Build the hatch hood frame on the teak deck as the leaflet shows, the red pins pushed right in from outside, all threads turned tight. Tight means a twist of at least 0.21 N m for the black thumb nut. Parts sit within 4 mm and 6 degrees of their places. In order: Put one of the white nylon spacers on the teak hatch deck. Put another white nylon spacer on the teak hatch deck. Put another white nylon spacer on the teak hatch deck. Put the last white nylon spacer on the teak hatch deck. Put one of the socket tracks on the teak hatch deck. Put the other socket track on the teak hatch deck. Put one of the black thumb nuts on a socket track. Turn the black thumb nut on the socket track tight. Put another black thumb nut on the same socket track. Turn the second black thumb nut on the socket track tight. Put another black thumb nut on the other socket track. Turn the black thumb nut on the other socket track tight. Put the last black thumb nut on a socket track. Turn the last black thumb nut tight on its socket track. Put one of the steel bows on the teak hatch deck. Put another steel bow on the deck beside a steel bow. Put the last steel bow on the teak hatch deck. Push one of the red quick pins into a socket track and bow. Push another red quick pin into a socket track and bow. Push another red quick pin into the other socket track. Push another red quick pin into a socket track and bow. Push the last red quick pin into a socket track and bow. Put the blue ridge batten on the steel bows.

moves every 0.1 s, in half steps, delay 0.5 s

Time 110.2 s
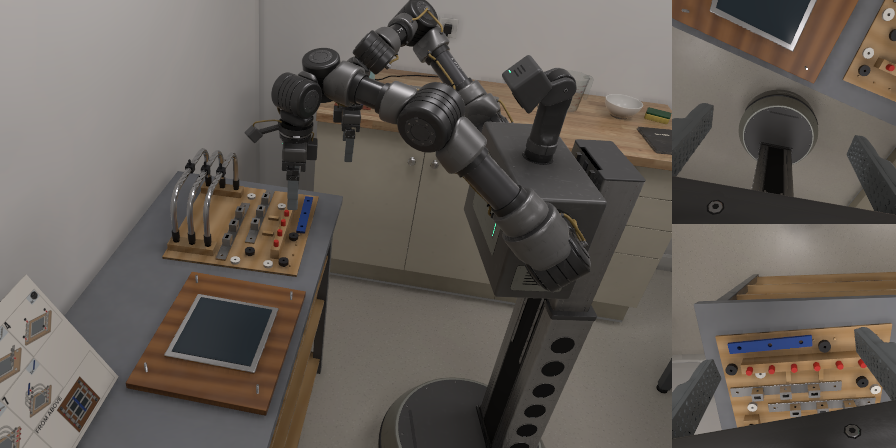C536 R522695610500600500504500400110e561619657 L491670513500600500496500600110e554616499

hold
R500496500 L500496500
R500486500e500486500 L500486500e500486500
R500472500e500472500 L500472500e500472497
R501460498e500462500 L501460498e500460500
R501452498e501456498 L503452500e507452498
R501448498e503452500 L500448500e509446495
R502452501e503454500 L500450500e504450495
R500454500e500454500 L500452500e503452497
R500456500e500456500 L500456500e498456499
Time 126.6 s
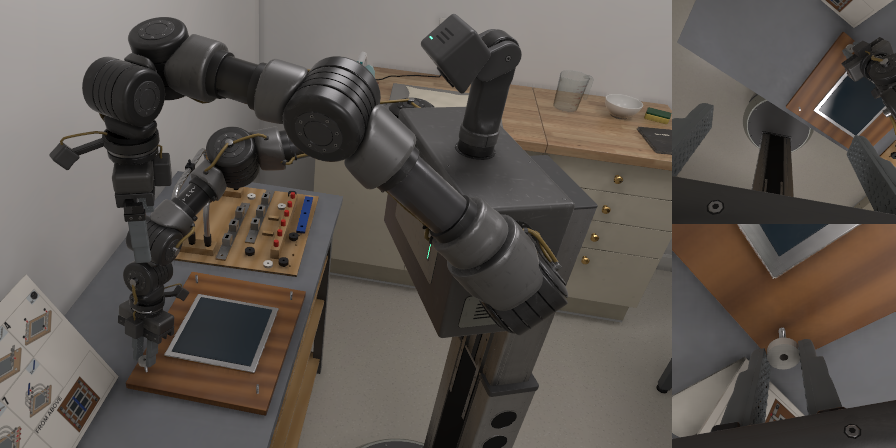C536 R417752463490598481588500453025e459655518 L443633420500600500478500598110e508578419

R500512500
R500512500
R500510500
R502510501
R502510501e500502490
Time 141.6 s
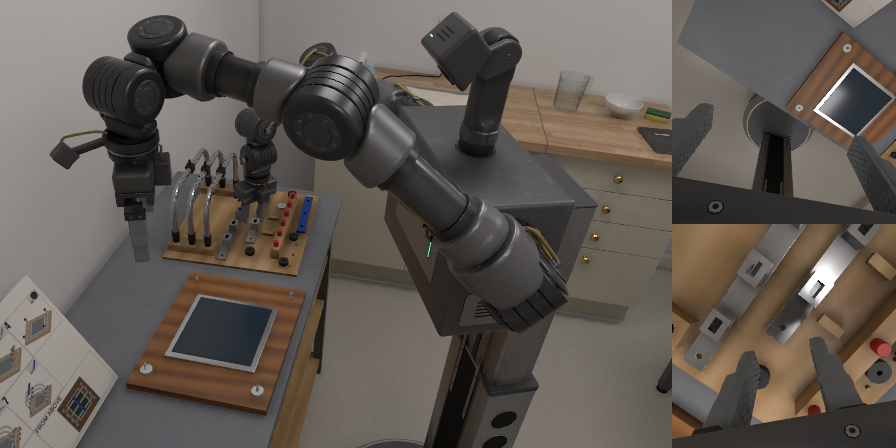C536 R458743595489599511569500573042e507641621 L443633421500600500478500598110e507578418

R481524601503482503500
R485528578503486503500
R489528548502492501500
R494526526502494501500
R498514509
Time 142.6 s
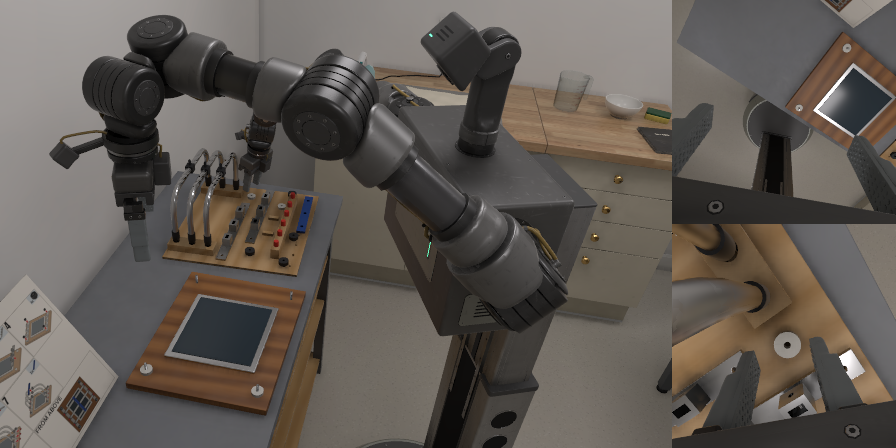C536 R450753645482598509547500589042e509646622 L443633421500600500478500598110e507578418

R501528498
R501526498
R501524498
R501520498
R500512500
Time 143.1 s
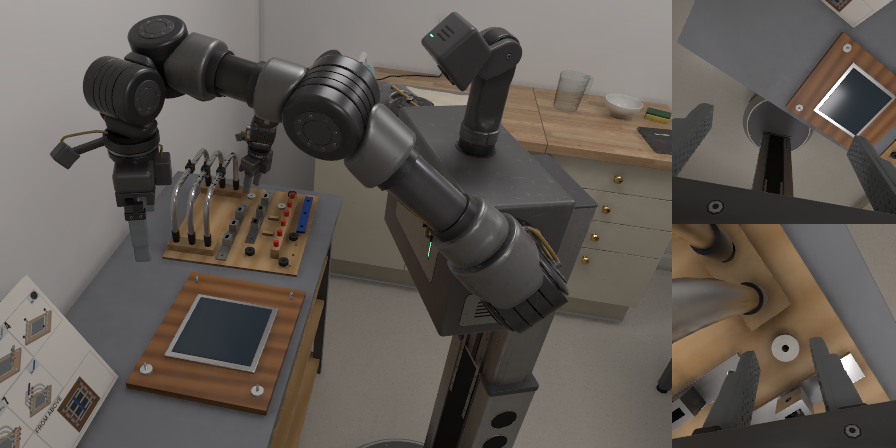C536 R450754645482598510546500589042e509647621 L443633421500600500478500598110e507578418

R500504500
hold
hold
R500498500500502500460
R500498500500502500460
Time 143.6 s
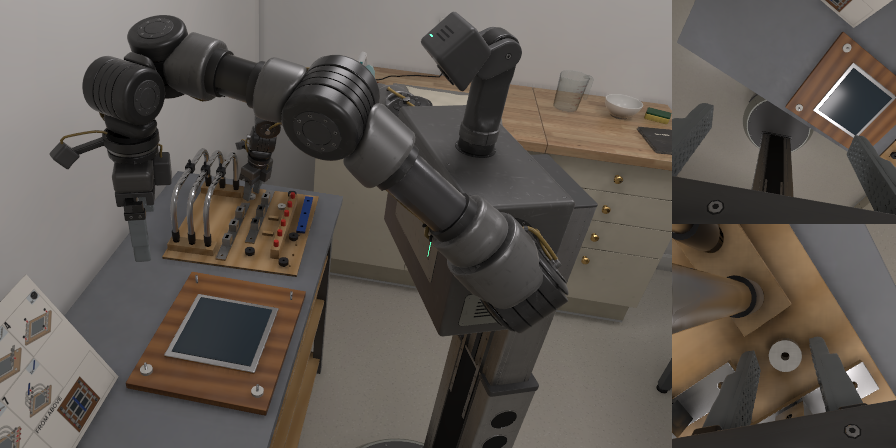C536 R450761645482598510546500589042e506651619 L443633421500600500478500598110e507578418

R500498500500500500460
R500500500500500500471
hold
hold
R501496498
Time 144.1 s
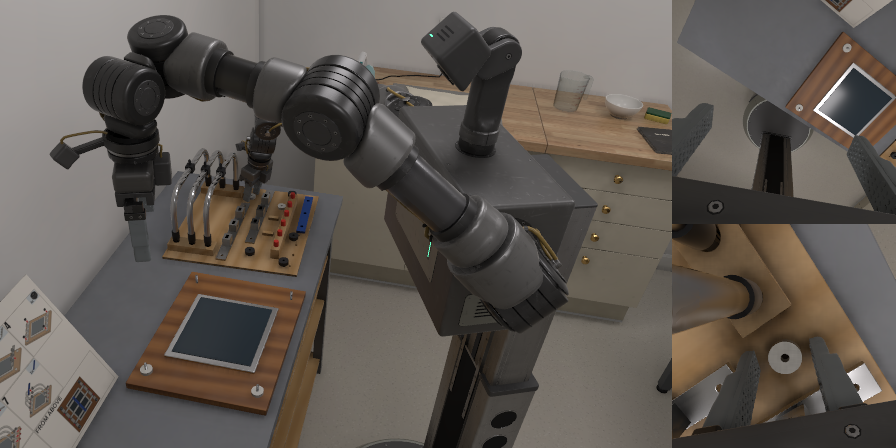C536 R450762645482598510547500588030e506651619 L443633421500600500478500598110e507578418

R501480498500498500500
R502460494500496500500
R506448474500490500500
R512446451500480500500
R518454419500466500500
R520464392500454500500
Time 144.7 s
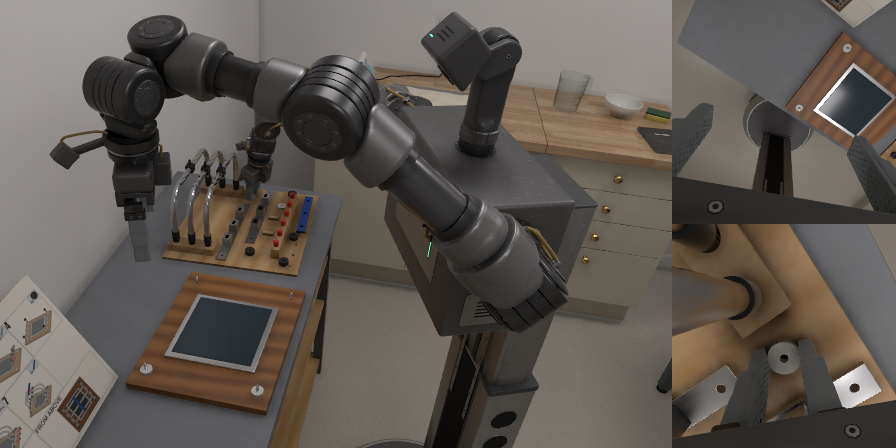C536 R450761645482598510547500588025e506651619 L443633421500600500478500598110e507578418

R517476376498446499500
R511484371498444499500
R504488366498442499500
R496490367498442499500
R489492366498440499500
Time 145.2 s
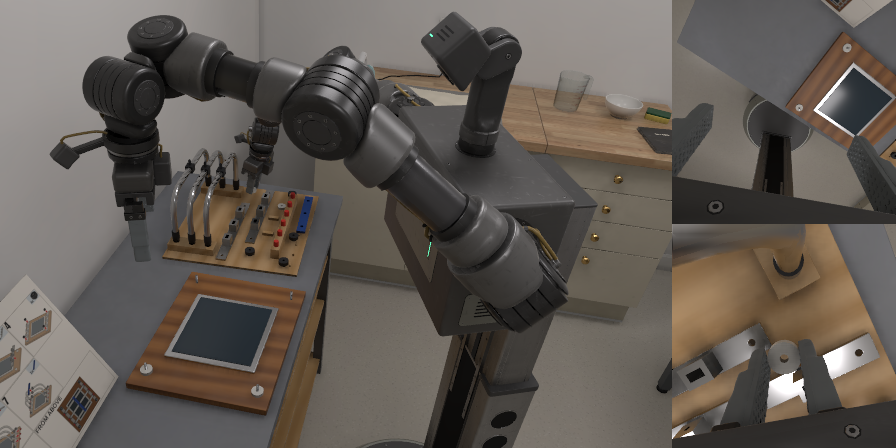C536 R452749635480598508533499594025e516644625 L443633421500600500478500598110e507578418

R482494371498440499500
R472496371497440500500e424502460
R465496373499440502500e413498449
R457496376500440500500e409502438
R452500380500442500500e408504429
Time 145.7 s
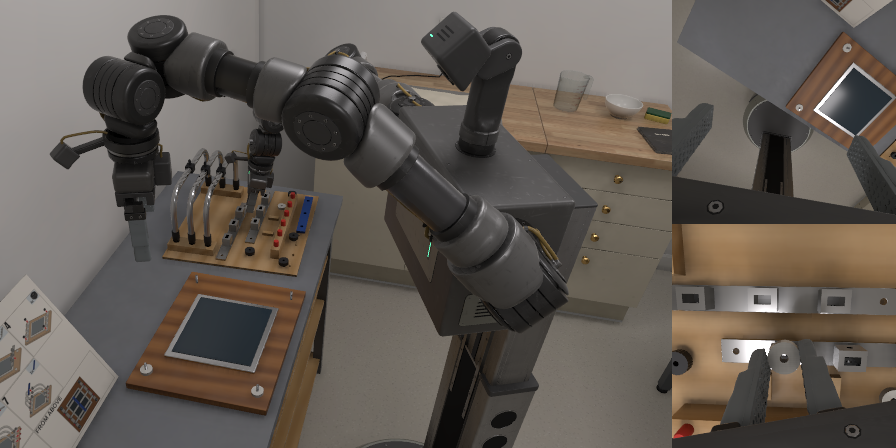C536 R454744597480598496476499597025e512643623 L443633421500600500478500598110e507578418

R443504383498444499500
R441508392500448500500
R444514407500456500500
R453522428500464500500
R469526456499476502500
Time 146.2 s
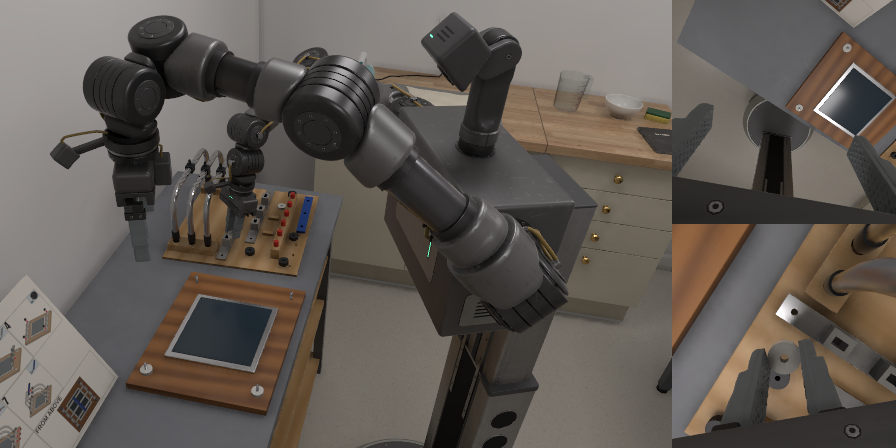C536 R445743563486598485428500569025e489644609 L443633421500600500478500598110e507578418

R484526479499488502500
R494516492
R500506500
hold
hold
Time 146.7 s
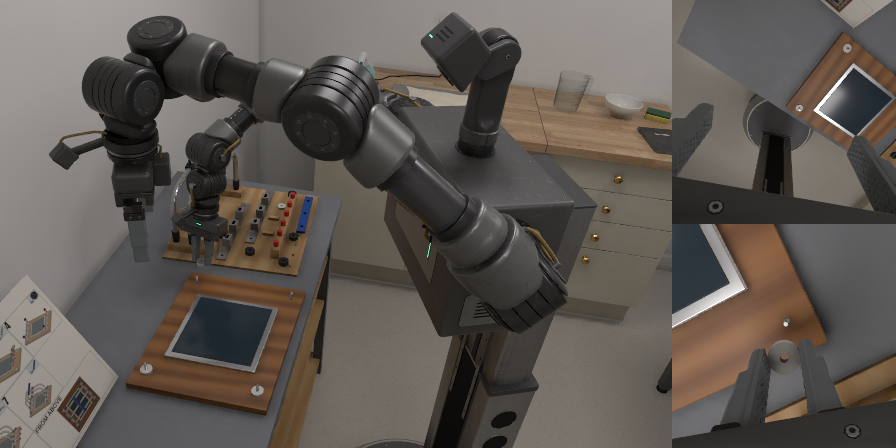C536 R430748538494598480406501534025e472647588 L443633420500600500478500598110e507578418

hold
hold
R500502500
R500506500
R501508498
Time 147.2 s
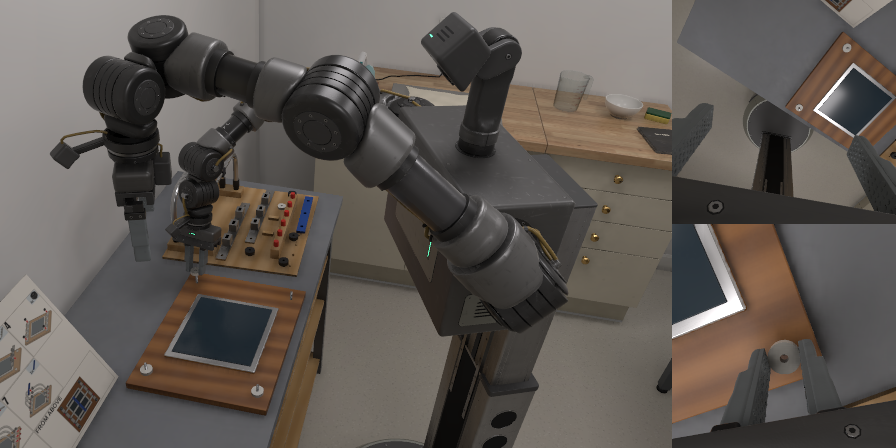C536 R429751537494598480405500531025e471649587 L443633421500600500478500598110e507578418

R501510498
R500510500
R500510500
R500500500
hold
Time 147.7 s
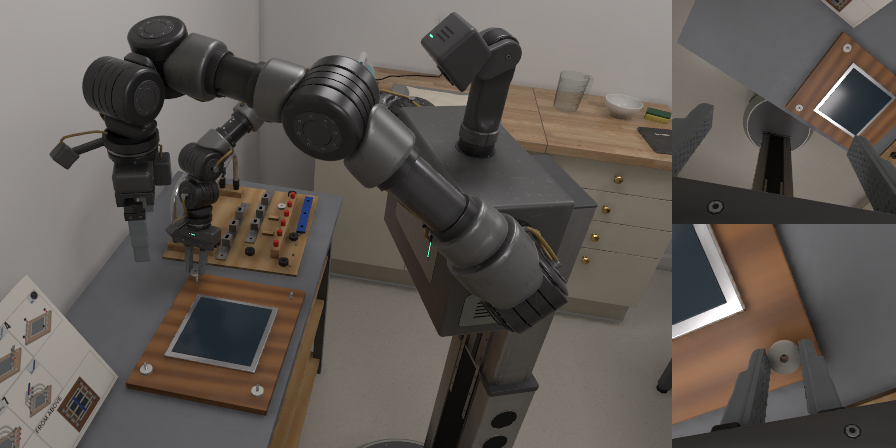C536 R429751537494598480405500531025e471649586 L443633421500600500478500598110e507578418

hold
hold
hold
hold
hold
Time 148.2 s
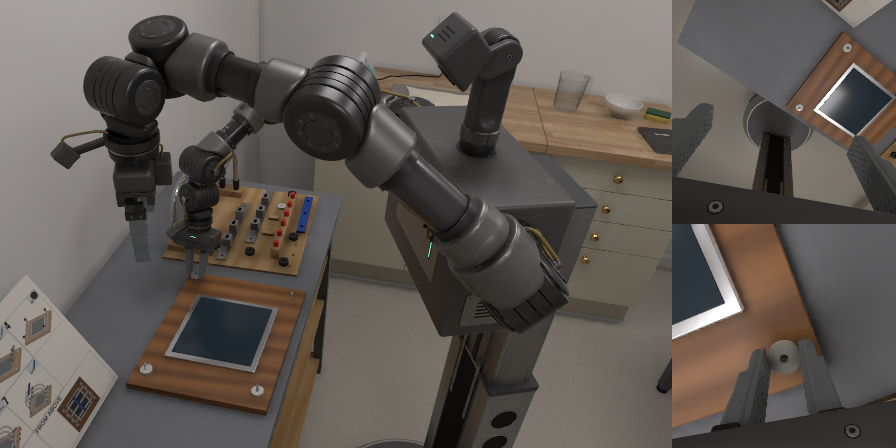C536 R429753537494598480405500531025e471650586 L443633420500600500478500598110e507578418

R502500501502500501500
hold
R502502501
R503506500
R503510500
R500510500
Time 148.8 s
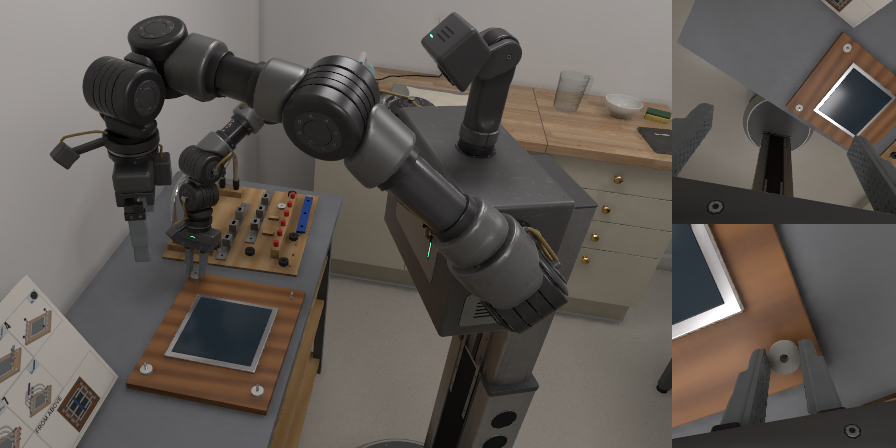C536 R429753537493598480405500531025e471650586 L443633420500600500478500598110e507578418

R500510500
R500510500
R500510500
R500510500
R500510500
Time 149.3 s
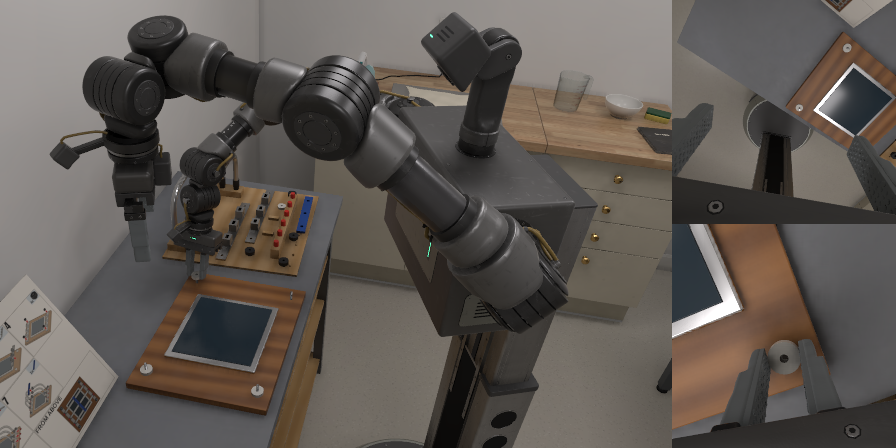C536 R429755537493598480405500531025e471651586 L443633420500600500478500598110e507578418

R500510500
R500510500
R500510500
hold
hold
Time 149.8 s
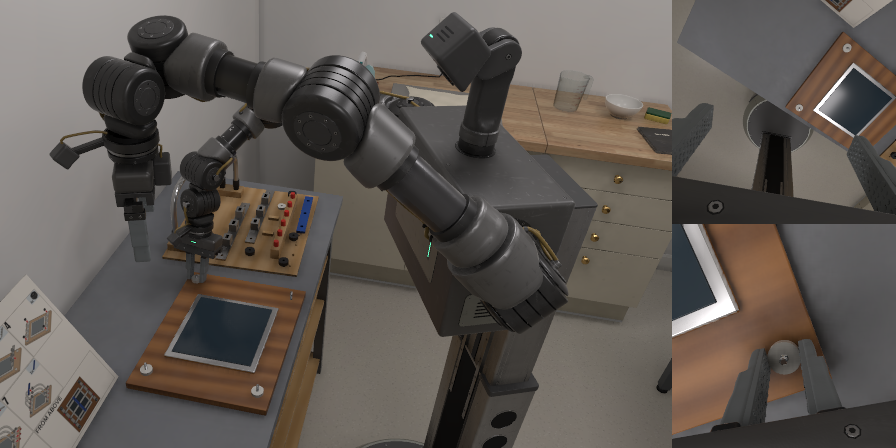C536 R429757537493598480405500531025e470653585 L443633420500600500478500598110e507578418

R501502498500500500517
hold
hold
R500500500
R500492500
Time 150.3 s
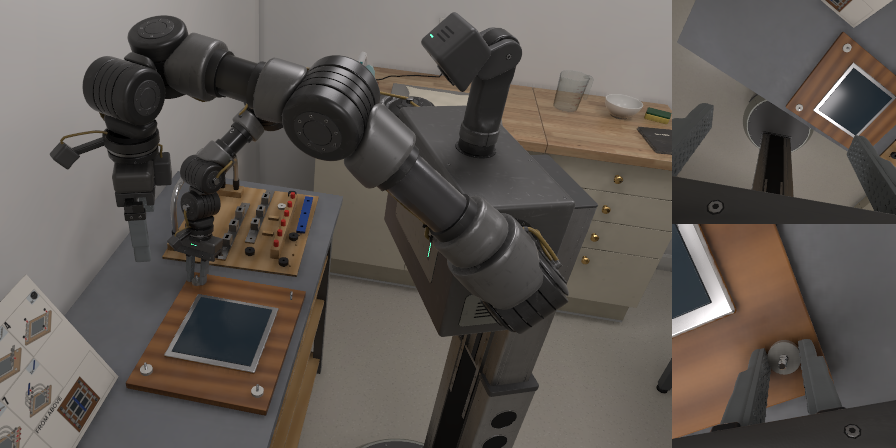C536 R429759537493598480405500531025e470654584 L443633420500600500478500598110e507578418

R500472500
R502452507502502501500
R507438519503508500500
R518436541505518497500
R532444571508530496500
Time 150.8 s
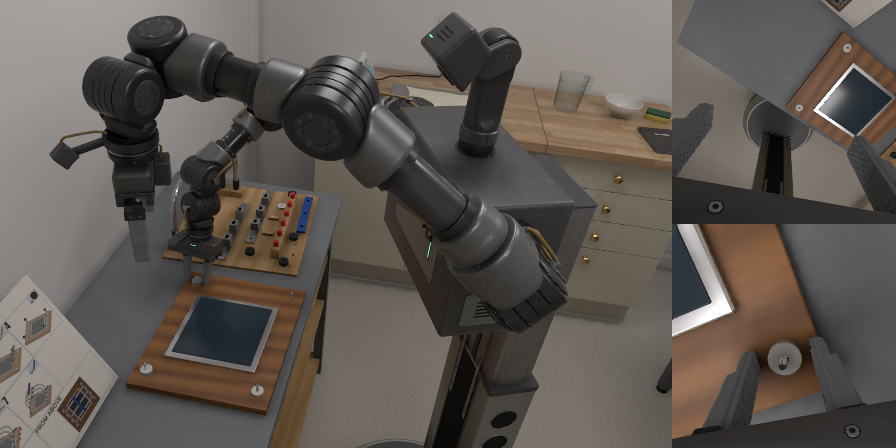C536 R429759537493598480405500531042e470654585 L443633420500600500478500598110e507578418

R543456595509540495500
R550468612512546492500
R554476617512550492500
R557482620512552489500e560482560
R555486616510552488500
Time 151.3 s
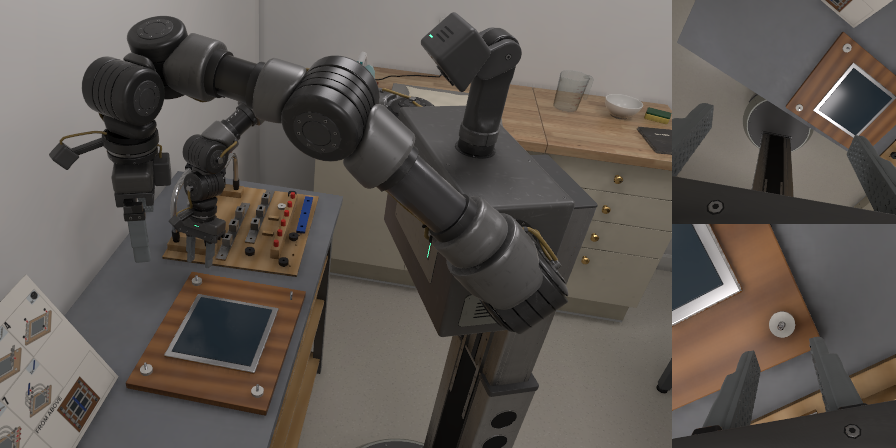C536 R433744546492599485410499543042e476645594 L443633420500600500478500598110e507578418

R555488618509552486500
R558492621509552486500
R558498621507552485500
R558504618507552485500
R559510617504552485500
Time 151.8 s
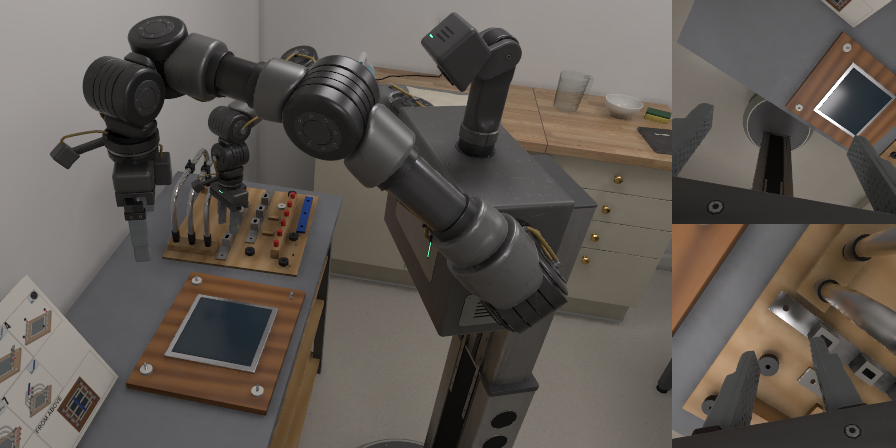C536 R447738576496600498438500579042e492640611 L443633421500600500478500598110e507578419

R556518611503550487500
R556530608501548486500
R551540599501544486500
R539550579500536490500
R525554554501526493500
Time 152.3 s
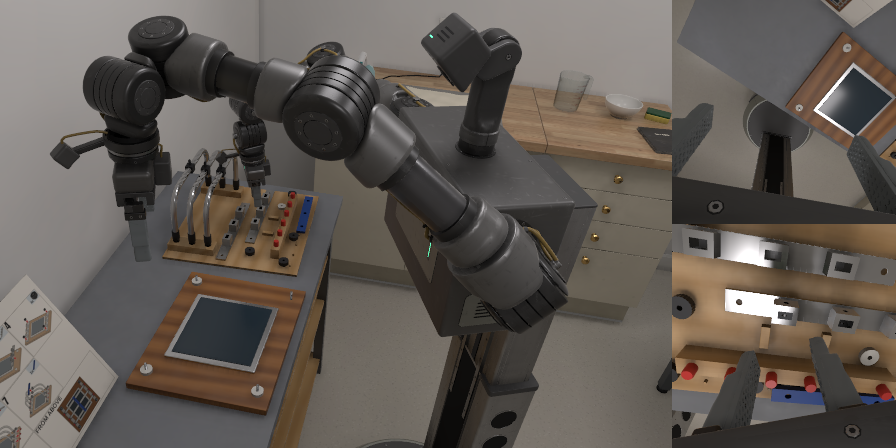C536 R462737605508600502478500598042e505641620 L443633421500600500478500598110e507578419

R514548530501514496500
R505534512
R503516503
hold
hold
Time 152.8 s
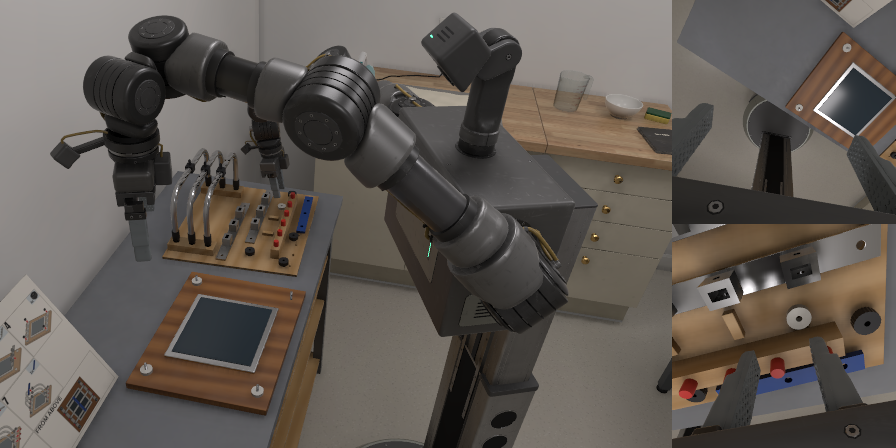C536 R475749632520598496520500598042e510645622 L443633421500600500478500598110e507578418

hold
R498510499e494498495
R498522499
R498526499
R503526500500502500500
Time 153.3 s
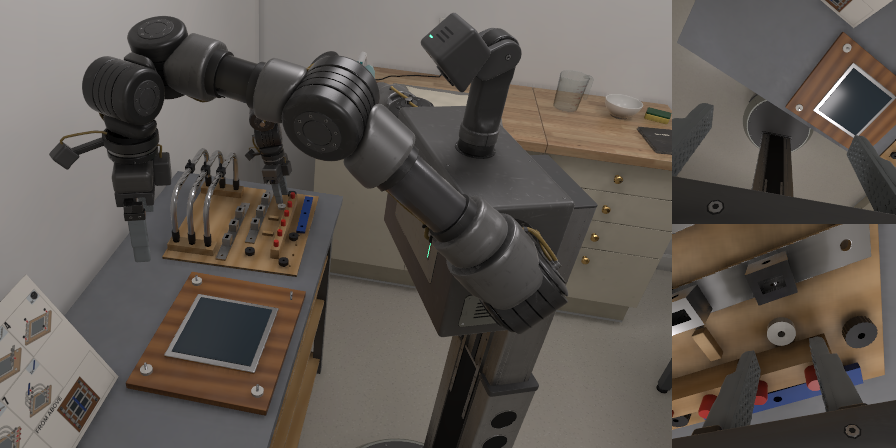C536 R476754633521598496522500598042e508647621 L443633420500600500478500598110e507578419

R501522498
R500518500
R500512500
R500504500
hold
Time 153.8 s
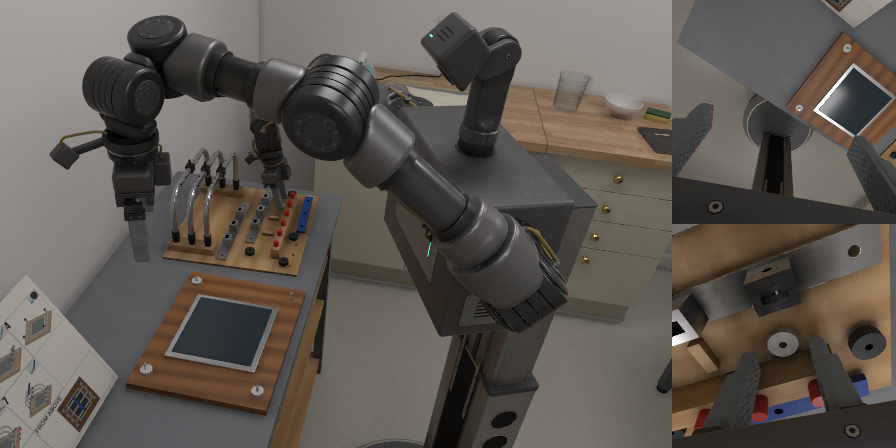C536 R476759633521598496522500598042e505649619 L443633420500600500478500598110e507578418

hold
hold
R500498500500500500460
R500498500500500500460
R501500498500500500460
R501500498500500500472
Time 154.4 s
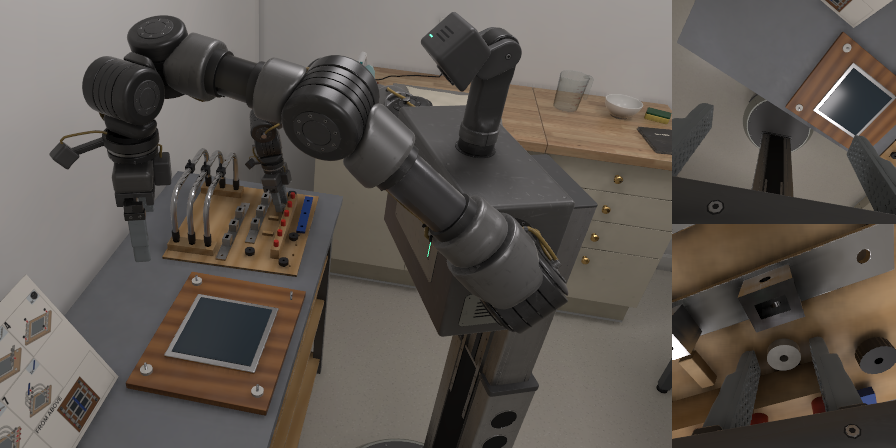C536 R476762633521598496522500597042e504651618 L443633420500600500478500598110e507578418

R500498500
R500482500
R500462500
R501444496
R505434488
R506438468
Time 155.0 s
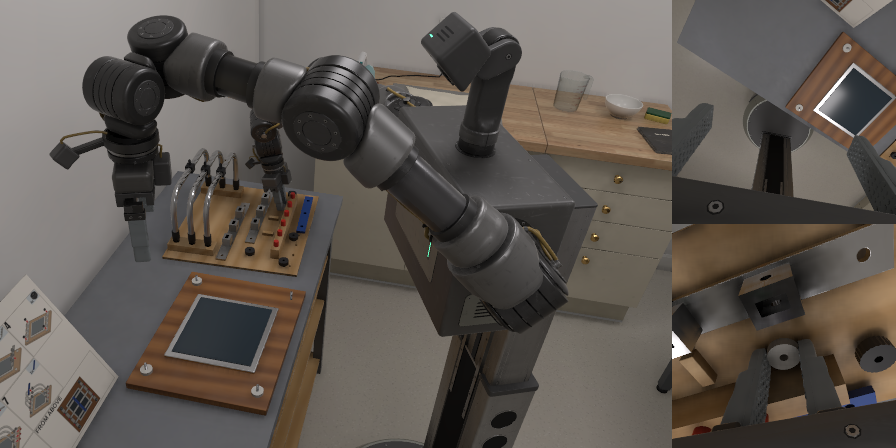C536 R476761633521598496522500597025e504651618 L443633420500600500478500598110e507578418

R509450442
R513466415
R515476393
R519486383
R520492379
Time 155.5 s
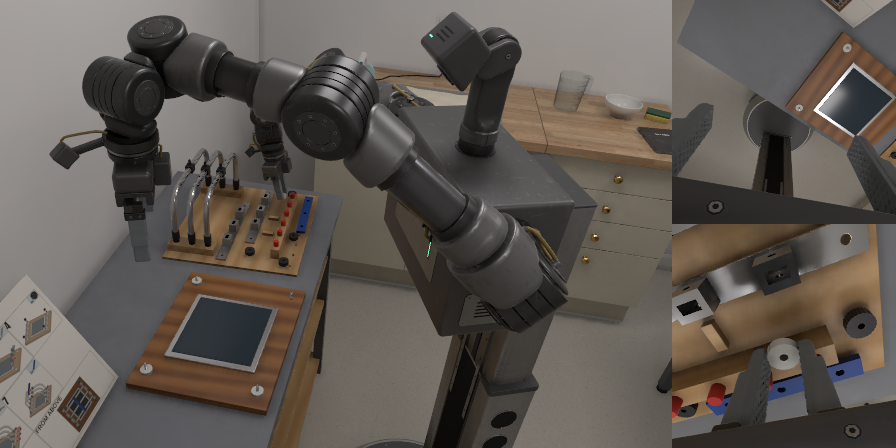C536 R476747630520598496522500597025e511644623 L443633421500600500478500598110e507578418

R518496378
R517498376e456500481
R518500378e446498474
R520502376e437502466
R521504377e429508457
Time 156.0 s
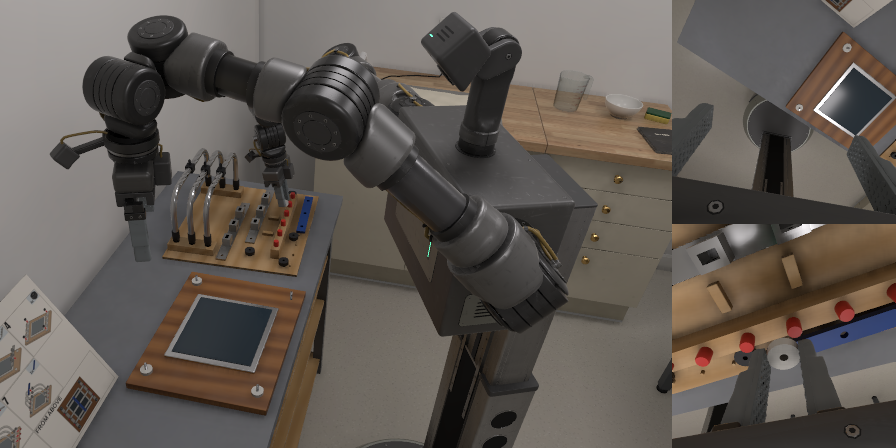C536 R480741603520598496522499597025e515642624 L443633420500600500478500598110e507578418

R520504376e421508448
R518504378
R517506379
R519510380
R519514386
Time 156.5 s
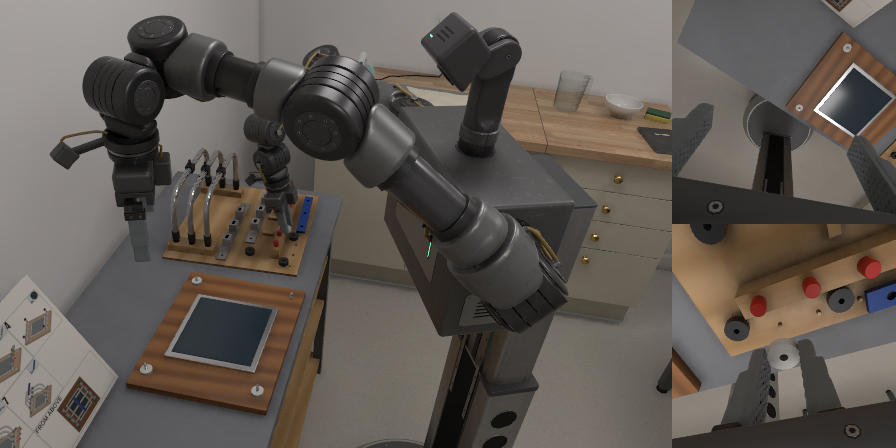C536 R485741574520598496522499597025e504643619 L443633421500600500478500598110e507578418

R515520403
R511528424
R507530454
R505528478
R501516493
